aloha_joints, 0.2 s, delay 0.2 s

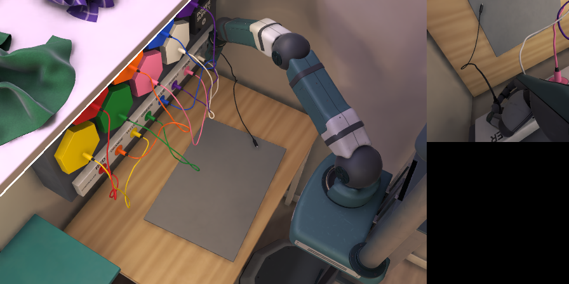R joints 28 62 62 29 -136, 709 -383 299, 47 -72 -51, 6 60 -80, 0, tips 22 36 105, 19 57 107, 6 45 63. Torso joints 836. Base. Camera 95 682 1493, 27 -48 -83, -86 -51 1
[0.485, 1.081, 1.077, 0.502, -2.368, 0.00, 0.022, 0.036, 0.105, 0.019, 0.057, 0.107, 0.006, 0.045, 0.063, 0.836, 0.000, 0.000, 0.000]

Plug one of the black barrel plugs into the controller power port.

[0.489, 1.108, 1.004, 0.590, -2.410, 0.00, 0.021, 0.053, 0.095, 0.023, 0.039, 0.095, 0.006, 0.045, 0.063, 0.836, 0.000, 0.000, 0.001]
